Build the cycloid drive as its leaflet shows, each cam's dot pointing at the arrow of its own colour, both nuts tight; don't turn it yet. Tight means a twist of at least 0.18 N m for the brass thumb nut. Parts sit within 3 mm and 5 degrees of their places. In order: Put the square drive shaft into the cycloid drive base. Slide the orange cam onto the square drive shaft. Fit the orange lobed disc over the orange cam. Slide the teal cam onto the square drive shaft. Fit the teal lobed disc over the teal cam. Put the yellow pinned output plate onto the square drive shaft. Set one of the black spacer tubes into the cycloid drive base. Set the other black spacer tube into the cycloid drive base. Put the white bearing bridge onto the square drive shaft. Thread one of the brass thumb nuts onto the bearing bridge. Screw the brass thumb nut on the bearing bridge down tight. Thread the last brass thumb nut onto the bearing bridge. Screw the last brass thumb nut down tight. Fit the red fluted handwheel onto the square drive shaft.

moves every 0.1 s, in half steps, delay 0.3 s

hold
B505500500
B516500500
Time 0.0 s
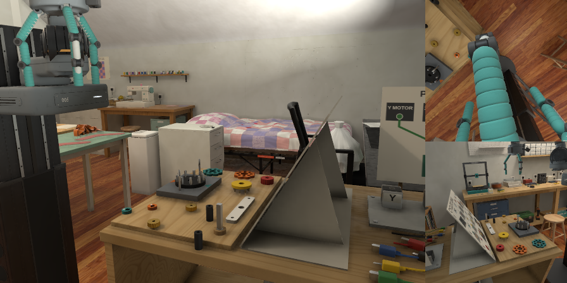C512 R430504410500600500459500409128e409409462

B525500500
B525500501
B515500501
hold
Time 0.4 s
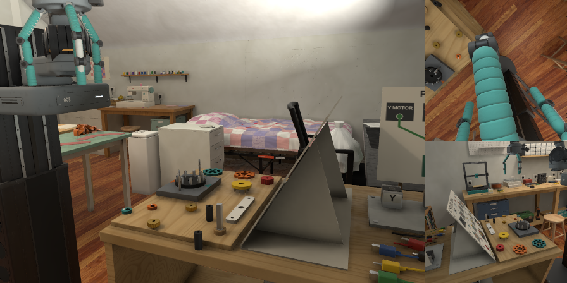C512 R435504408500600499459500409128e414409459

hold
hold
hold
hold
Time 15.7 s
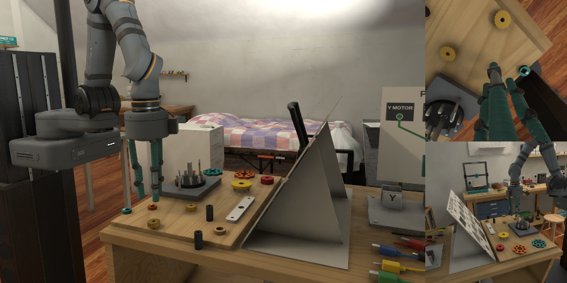C512 R462570436501600500449500414035e436451464

R500520500
R500520500
R500516500
R500510500
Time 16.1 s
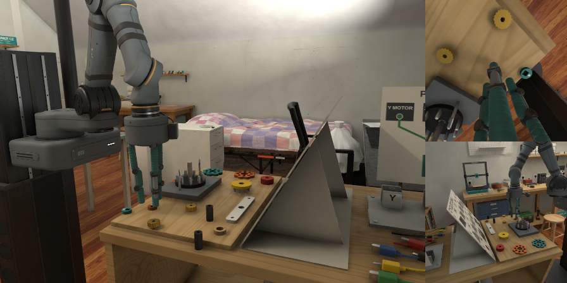C512 R462574436500600500449500414035e438452462

R500504500
hold
hold
R500500500500500500484
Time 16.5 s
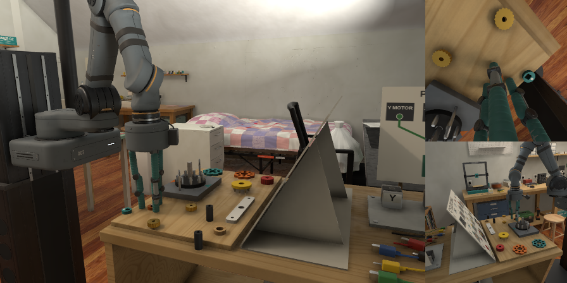C512 R462576436500600500449500414035e439453461

hold
hold
hold
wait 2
R500500500500500500495
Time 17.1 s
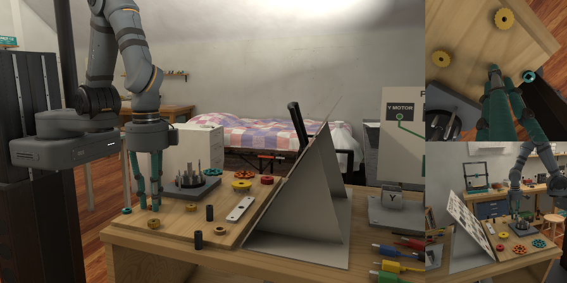C512 R462576436500600500449500414023e439453461

hold
hold
hold
hold
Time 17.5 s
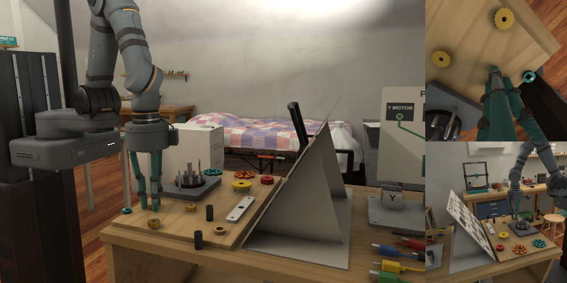C512 R462576436500600500449500414022e439453461

R500490500
R500476500
R504460506500496500500
R509448515500492500500
R520440531500484502500
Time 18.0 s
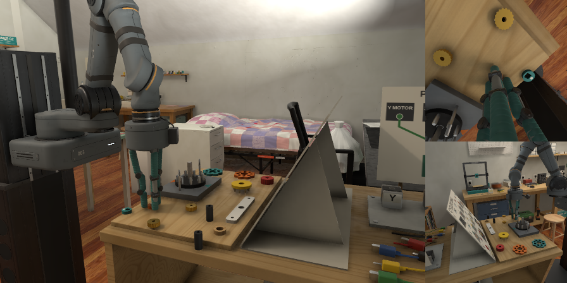C512 R462574436501600500449500414022e438452462

R531438548502474502500
R542442563502468500500
R545452571502464500500
R547468574502462500500
